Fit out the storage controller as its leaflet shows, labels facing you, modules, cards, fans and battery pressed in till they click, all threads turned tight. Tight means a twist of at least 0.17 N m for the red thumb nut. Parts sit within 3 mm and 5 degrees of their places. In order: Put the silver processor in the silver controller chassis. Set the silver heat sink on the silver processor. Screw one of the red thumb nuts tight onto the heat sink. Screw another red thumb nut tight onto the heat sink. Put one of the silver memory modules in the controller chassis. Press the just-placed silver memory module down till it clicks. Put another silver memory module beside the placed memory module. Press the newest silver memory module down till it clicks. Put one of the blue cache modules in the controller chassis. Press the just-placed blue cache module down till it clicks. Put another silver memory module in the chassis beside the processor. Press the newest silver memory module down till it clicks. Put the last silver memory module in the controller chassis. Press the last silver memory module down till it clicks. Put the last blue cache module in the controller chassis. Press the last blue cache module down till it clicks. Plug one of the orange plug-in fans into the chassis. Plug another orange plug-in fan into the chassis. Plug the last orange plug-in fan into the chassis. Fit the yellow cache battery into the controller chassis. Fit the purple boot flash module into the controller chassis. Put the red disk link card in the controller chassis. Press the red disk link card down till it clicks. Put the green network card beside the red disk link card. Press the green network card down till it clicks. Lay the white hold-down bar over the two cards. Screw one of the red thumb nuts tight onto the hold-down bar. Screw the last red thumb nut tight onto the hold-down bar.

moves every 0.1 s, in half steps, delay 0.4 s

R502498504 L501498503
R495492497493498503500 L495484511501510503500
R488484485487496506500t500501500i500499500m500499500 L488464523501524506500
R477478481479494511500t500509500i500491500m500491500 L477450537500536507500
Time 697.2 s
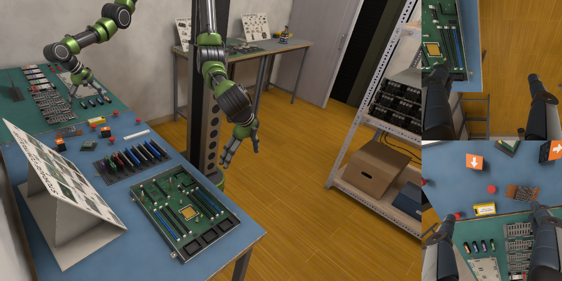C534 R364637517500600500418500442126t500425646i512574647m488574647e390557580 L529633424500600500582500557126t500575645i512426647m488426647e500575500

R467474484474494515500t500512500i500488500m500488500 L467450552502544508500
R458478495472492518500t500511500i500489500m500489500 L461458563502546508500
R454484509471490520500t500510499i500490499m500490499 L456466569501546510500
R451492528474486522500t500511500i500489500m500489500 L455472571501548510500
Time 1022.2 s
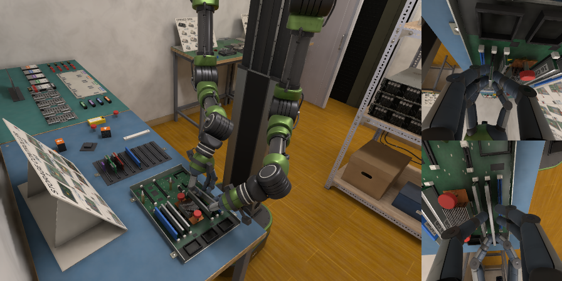C534 R498659407508599492577499564011t500485645i512513647m488514646e496598509 L509660394460578549422500437000t500508645i512491647m488490647e568605460

Rt500499500i500501500m500496500
Rt500501500i500499500m500500499
Rt500512496i500492497m500494498
Rt500521490i500485493m500488494
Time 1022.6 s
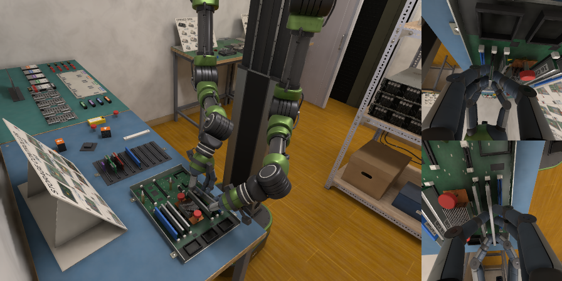C534 R498659407508599492577499564004t500488646i512509647m488510646e496598509 L509660394460578549422500437000t500508645i512491647m488490647e568605460

R501498503t500525486i500480490m500482491
Rm500482491
Ri500480490m500482491
hold
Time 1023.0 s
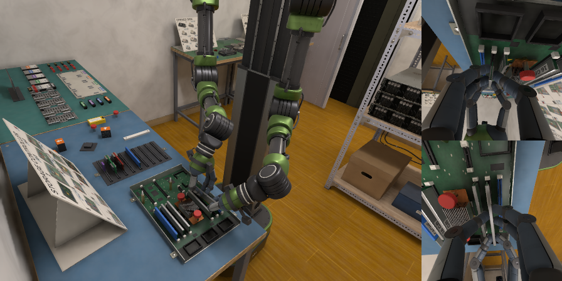C534 R498659407508599492577499564002t500489645i512508647m488508646e496598509 L509660394460578549422500437000t500508645i512491647m488490647e568605460

hold
Lt500492496i500507497m500507497
Lt500501500i500501500m500501500
Lt500502500i500498500m500499500
Lt500502500i500497500m500497500
Lt500503500i500496500m500496500
Lt500508500i500492500m500492500
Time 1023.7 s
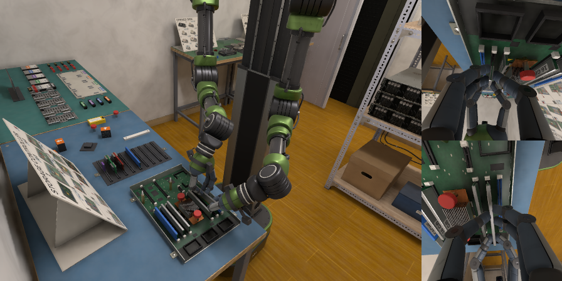C534 R498659407508599492577499564000t500491644i512508646m488508646e496598509 L509660394460578549422500437001t500508645i512491647m488490647e568605460

Li500494500
Lm500497500
R499498502
hold
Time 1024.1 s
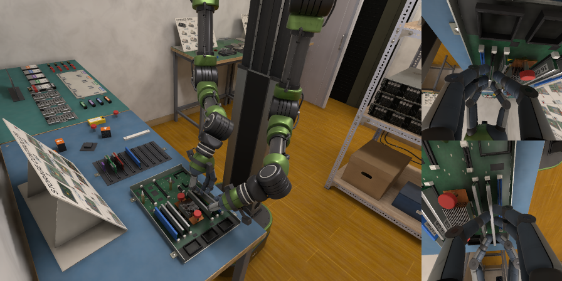C534 R498659407508599492577499564000t500491644i512508646m488508646e496598509 L509660394460578549422500437006t500511646i512488647m488487647e568605460

L502496501t500503500i500498500m500498500
L502494501
L505490496i500498500
L507484493
Rt500521488 L510476488
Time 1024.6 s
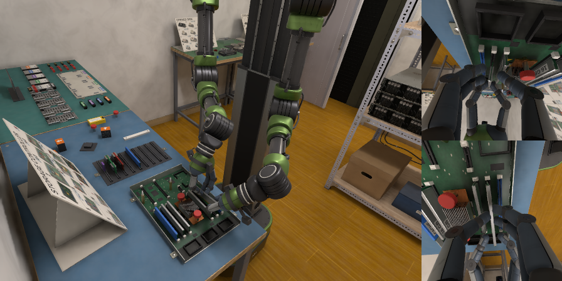C534 R498659407508599492577499564000t500491644i512508646m488508646e496598509 L509660394460578549422500437019t500518646i512482647m488482647e568605460

L515468484
L517464480
L517464480
L513472487
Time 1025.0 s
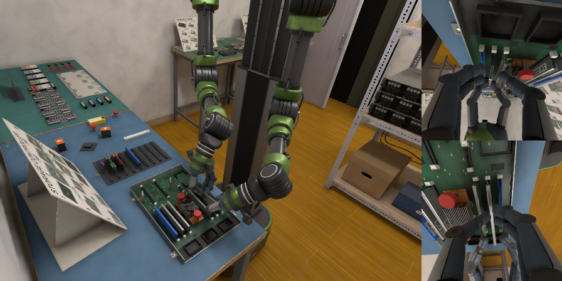C534 R498659407508599492577499564000t500491644i512508646m488508646e496598509 L510659393460577549422500437024t500521646i512480647m488480647e568605460

L509482494
hold
hold
hold
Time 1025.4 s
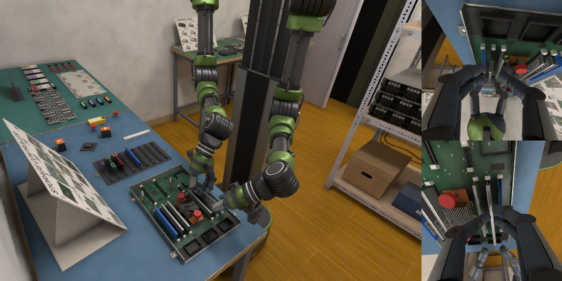C534 R498659407508599492577499564000t500491644i512508646m488508646e496598509 L512654390460578549422500437024t500521646i512480647m488480647e568605458

hold
R499500502505500496500
R497502501510502492500
R497506501
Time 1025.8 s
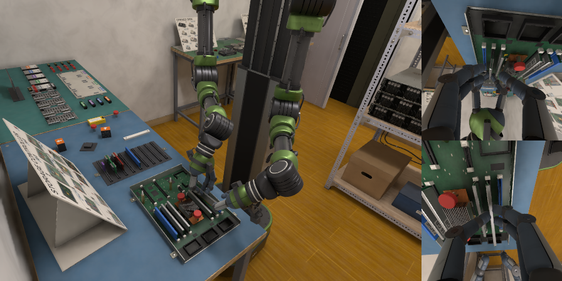C534 R498659407508599492577499564000t500491644i512508646m488508646e496598509 L513652389460578549422500437024t500521646i512480647m488480647e568604457

R499510502
R501512503
R501512503i500479489m500481490
R500512504
R501510503
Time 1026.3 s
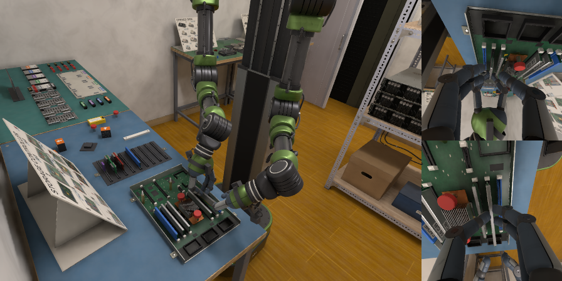C534 R498660407511599495578495563000t500491644i512508646m488508646e496598507 L513652389460578549422500437024t500521646i512480647m488480647e568604457

R501510503
R502510501
hold
hold
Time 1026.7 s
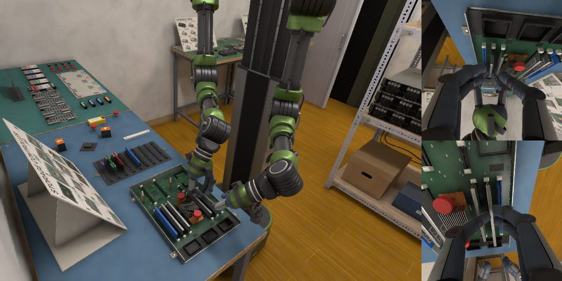C534 R498662407511599496578494563000t500491644i512507646m488508646e496597506 L513652389460578549422500437024t500521646i512480647m488480647e568604457

R501508503
hold
hold
R502508501502500504500
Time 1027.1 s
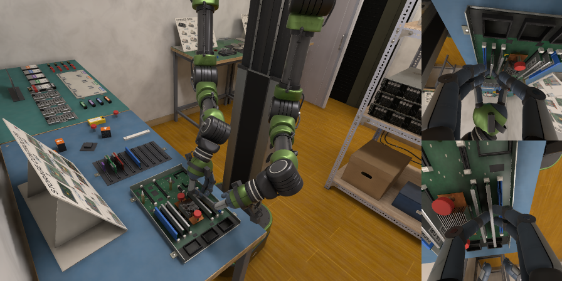C534 R498663407511599496578494563000t500491644i512507646m488508645e496597506 L513652389460578549422500437024t500521646i512480647m488480647e568604457

R504506500503500507500
R504508500504500509500
R506508502504500509500
R504510500
R504512500
hold
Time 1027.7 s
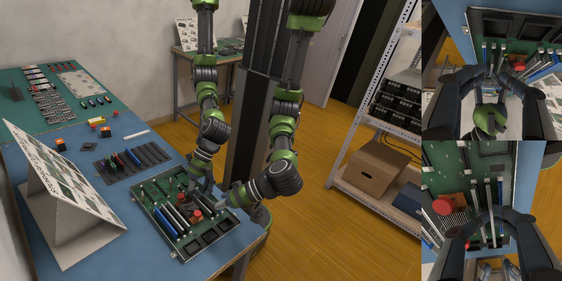C534 R498663407510599496578495563000t500491644i512507646m488508645e496597506 L513652389460578549422500437024t500521646i512480647m488480647e568604457

hold
Rt500521490m500482492
hold
hold
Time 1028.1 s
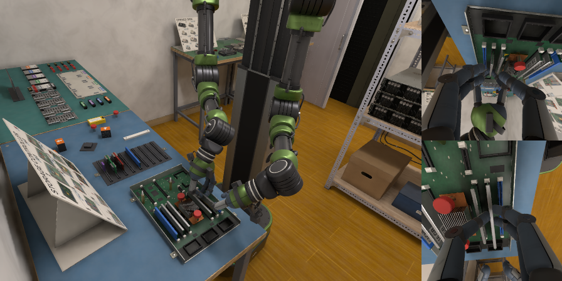C534 R498663407506600498578497563000t500491644i512507646m488507645e497596505 L513652389460578549422500437024t500521646i512480647m488480647e568604457

R503508502t500511495i500489495m500491496
R503506502499500502500t500500499i500499500m500499500
R503504502t500499500i500501500m500501500
R503502502498500503500t500498500i500503500m500502500
R502498504497500505500t500498500m500502500
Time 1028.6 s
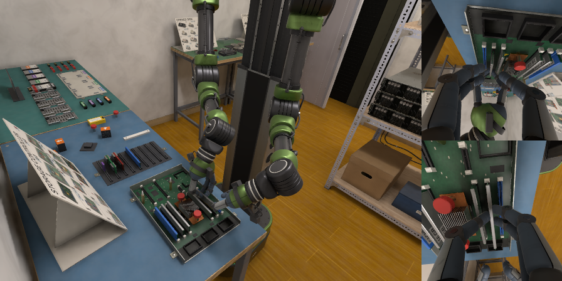C534 R498663407506600498578497563000t500491644i512507646m488507645e497596505 L513652389460578549422500437024t500521646i512480647m488480647e568604457

R502494504497500505500
R500492504497500505500
R500492504497500505500i500501500m500501500
Ri500503500m500502500
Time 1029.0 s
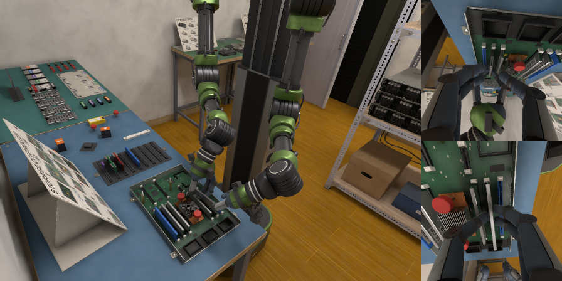C534 R499663407505600497578498563004t500489644i512509647m488510646e497597505 L513652389460578549422500437024t500521646i512480647m488480647e568605457

R499496502t500499501m500503501
Rt500498501
hold
Ri500501500
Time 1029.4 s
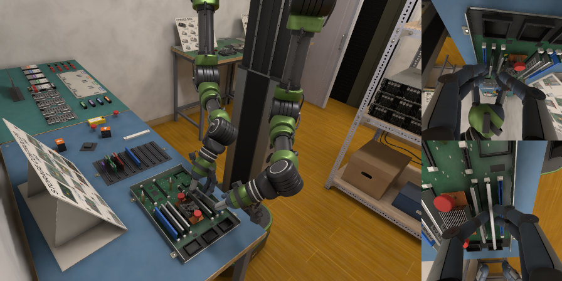C534 R499662407502600495578501563007t500487644i512511646m488511646e498597506 L513652389460578549422500437024t500521646i512480647m488480647e568604457

Rm500501500
hold
R501498503t500499501
hold
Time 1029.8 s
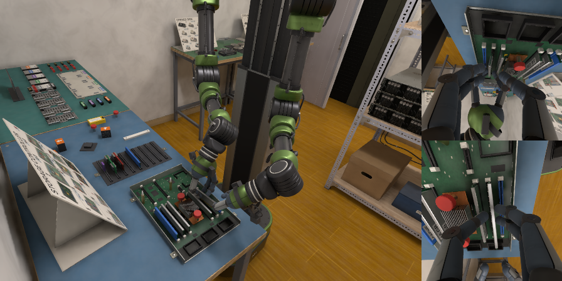C534 R498662407501600495578502563011t500486645i512513646m488513646e498597506 L513652389460577549422500437024t500521646i512480647m488480647e568604457

hold
R498472503t500498500 L496494500490510508500t500503500i500496500m500496500
R492446509t500497500i500501500m500501500 L492492497480520516500t500512500i500488500m500488500
R466434528t500498500 L489490498474530522500t500520500i500480500m500480500
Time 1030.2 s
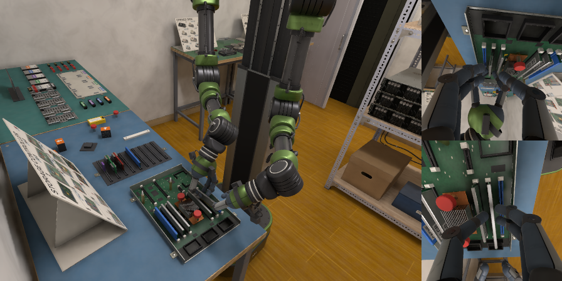C534 R498662407501600495578502563011t500486645i512514646m488514646e498597506 L513652389460578549422500437024t500521646i512480647m488480647e568604457

R436438552501500498500t500499500 L488490500471532524500t500525500i500474500m500475500
R409456573503500499500t500501500 L486490503470534526500t500527499i500472499m500472499
R393474584504500498500 L485492505470534526500t500528499i500471499m500471499
R388486588 L485492505469534523500t500529499i500471499m500471499
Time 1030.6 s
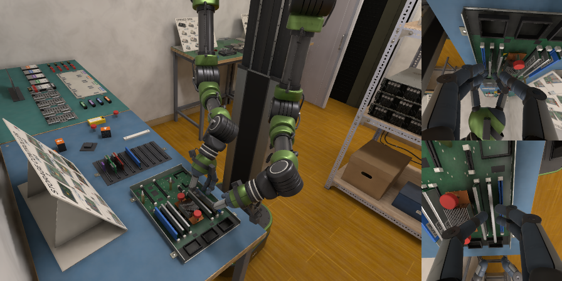C534 R498659408501600495578502563013t500484646i512514646m488514646e497597507 L513652388460578548420495441030t500524646i512477647m488477647e568604457

R387492589504500500500 L487494506469534523500t500520500
R387494589504500500500 L487494506469534523500
R387494589504500500500 L489496507469534523500i500497500
R386494591504500500500 L489496507469534523500
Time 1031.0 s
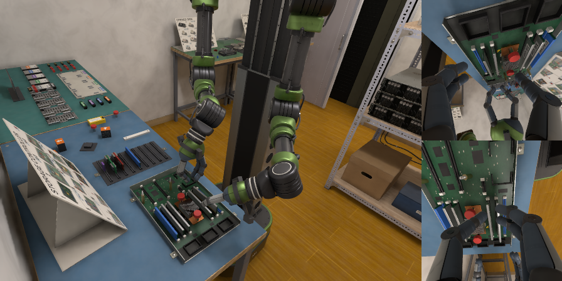C534 R486651417502600496578501563014t500484646i512515646m488515646e493601516 L511650388457580542412475459091t500555646i512446647m488446647e568604456

R386494591504500500500 L487496509470534521500
R384494590504500500500 L489496510468536520500
R385494588506500499500 L489496510468536520500
R387496589 L489496510468536520500
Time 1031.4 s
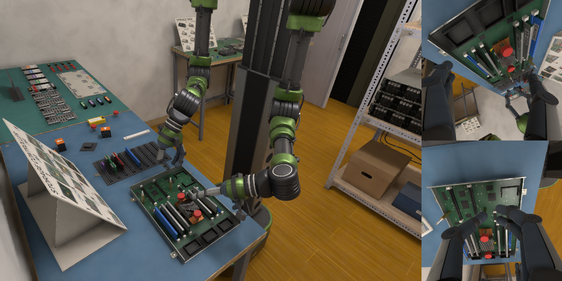C534 R467650430503600498578499563014t500484646i512515646m488515646e490604528 L508650388455582536411459482126t500575646i512426646m488426646e568604456

R387498589 L489498510468534520500
R390508589503500499500 L491498511467534519500
R397520581504500500500 L491498511467534519500
R424540561 L491498511465534518500
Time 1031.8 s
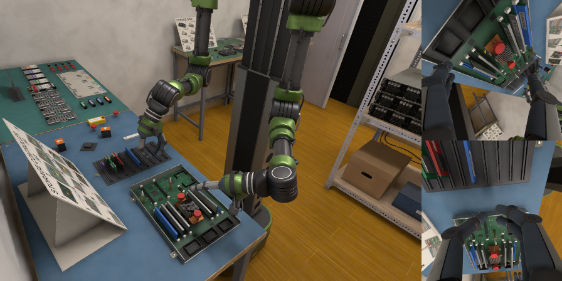C534 R448649444503600501578497563014t500484646i512515646m488515647e489605536 L506649389452582531415448508126t500575646i512426647m488426646e567604455

R453554537 L489498510465534518500
R478546519 L490498508465532518500
L490498508465532518500
L490498508464530520500
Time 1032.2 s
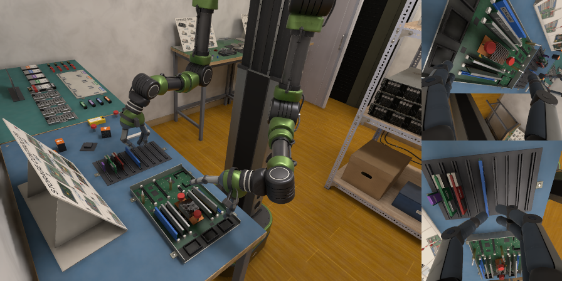C534 R430650458504600502578495563014t500484646i512515646m488515646e489605539 L505649391449582525425443534126t500575646i512426647m488426646e567604454

L490498508462530519500
L490498508462530519500
L489498507462528519500
L489500507461528518500
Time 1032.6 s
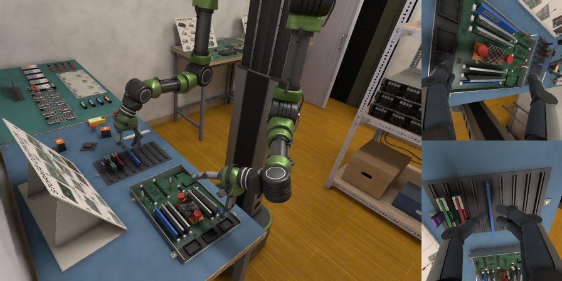C534 R424657462504600504578495563014t500484646i512515646m488515646e489605539 L503649392445581518439445558126t500575646i512426647m488426646e567604454

L490500508461526518500
L490500508461526518500
L492500509459526517500
L492500509459526517500
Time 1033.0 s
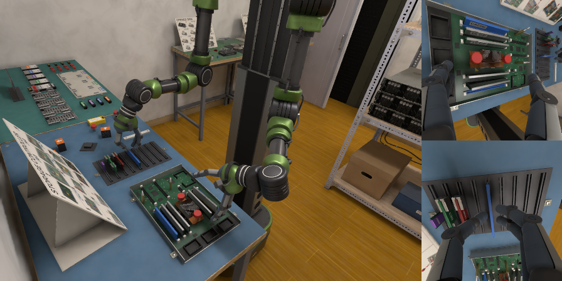C534 R424657462504600504578495563014t500484646i512515646m488515646e489605540 L501649392439578511456454577126t500575646i512426647m488426646e567604455

L491498511457526516500
L491498511458528514500
L493498512458528511500
L495500516460530508500
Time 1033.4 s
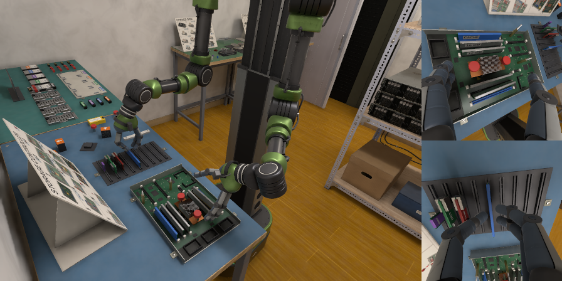C534 R424657462504600504578495563014t500484646i512515646m488515646e489605540 L499649393433574503472470591126t500575646i512426647m488426646e567604457

L495500516462528504500
L497500512472520504500
hold
L501498506493504500500
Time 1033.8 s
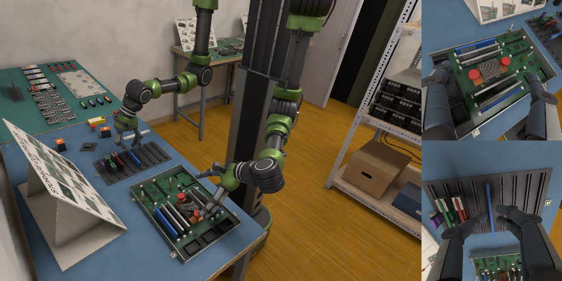C534 R424657462504600504578495563014t500484646i512515646m488515646e489605540 L497649394427568497488491599126t500575646i512426647m488426646e568605460

L501498503
hold
hold
L500498507488510500500
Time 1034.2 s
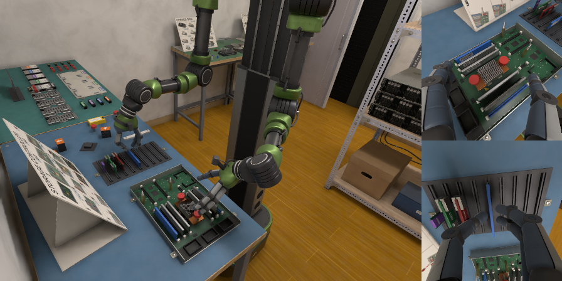C534 R424657462504600504578495563014t500484646i512515646m488515646e489605540 L496649396425566494500509600126t500575646i512426647m488426646e569605462

L499498513475520498500
L497498519466530498500
L498498522463532495500
L499498523463534495500
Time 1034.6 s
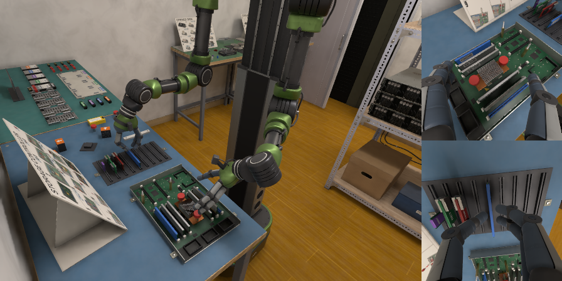C534 R424657462504600504578495563014t500484646i512515646m488515646e489605539 L496649396425566494501510600126t500575646i512426647m488426646e569605462

L499498523462534493500
L499500523463536491500
L499498523464536489500
L499498523467538489500
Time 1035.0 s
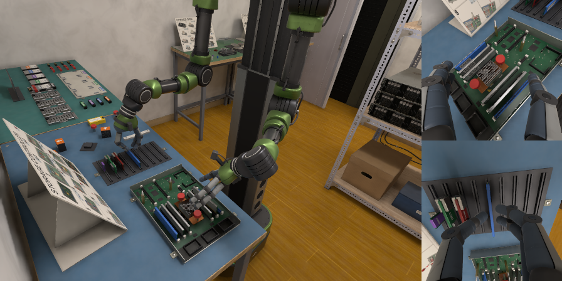C534 R424657462504600504578495563014t500484646i512515646m488515646e489605539 L496649399426566494516527595126t500575646i512426647m488426646e569605464

L499498523467538489500
L498498522468538487500
L498498522468538487500
L498498522468538487500
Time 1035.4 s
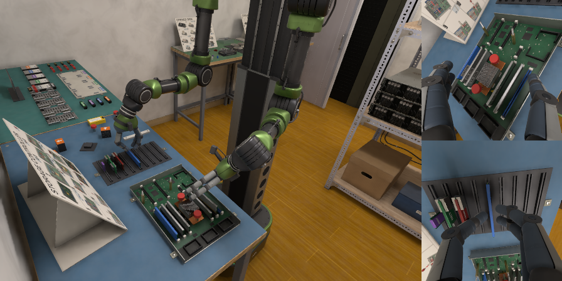C534 R424657462504600504578495563014t500484646i512515646m488515646e489605539 L496649402428569494536544582126t500575646i512426647m488426646e571605466

L499498521470540488500
L499498521470540488500
L497498519472540487500
L497498519474542486500
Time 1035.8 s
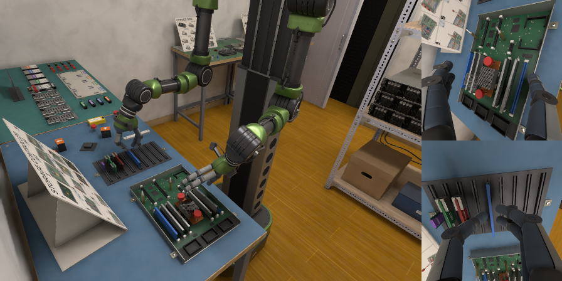C534 R424657462504600504578495563014t500484646i512515646m488515646e489605539 L495649406432573497555554564126t500575646i512426647m488426646e571605468

L495498518474542486500
L495498518475542484500
L495498518476542485500
L494498517479544484500
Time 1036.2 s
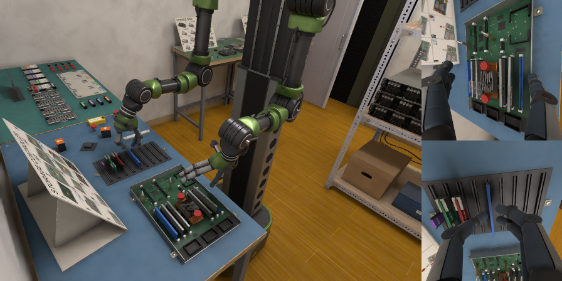C534 R424657462504600504578495563014t500484646i512515646m488515647e489605539 L495649409437578499571558540126t500575646i512426647m488426646e572605468

L494500517479544484500
L493500515482546484500
L493500515482546484500
L493500515484546485500
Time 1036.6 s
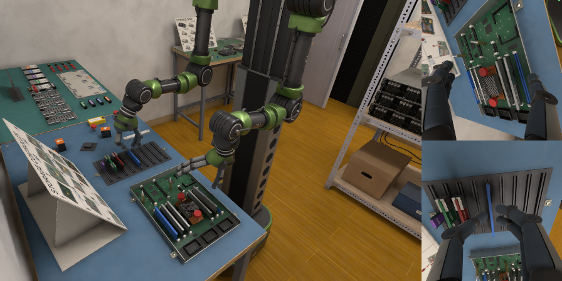C534 R424657462504600504578495563014t500484646i512515646m488515646e489605539 L494649412444583502582555514126t500575646i512426647m488426646e572605467

L493502515484546485500
L493502515484546488500
L491502514483548489500
L491504514484548492500
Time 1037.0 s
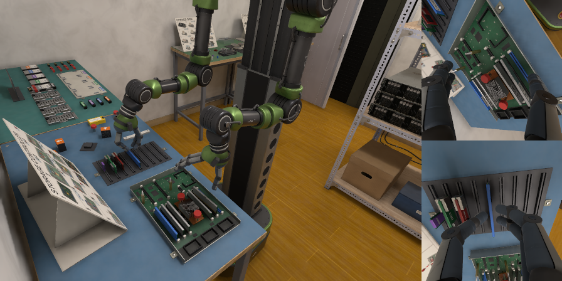C534 R424657462504600504578495563014t500484646i512515646m488515646e489605539 L493649414453588507587547486126t500575646i512426647m488426646e571605466

L491504514484548492500
L491506514484548492500
L493506512485548493500
L494508510485548493500
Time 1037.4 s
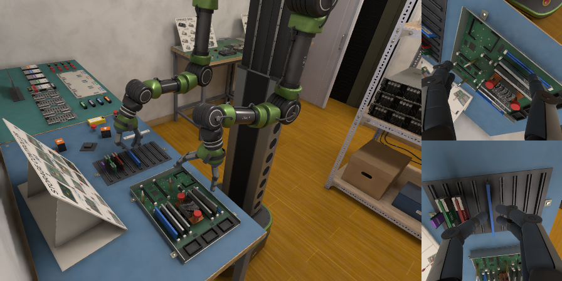C534 R424657462504600503578495563014t500484646i512515646m488515646e489605539 L492650416462592510583539460126t500575646i512426647m488426646e570605465

L496510507487546494500
L500508504490534496500
L501504503
hold
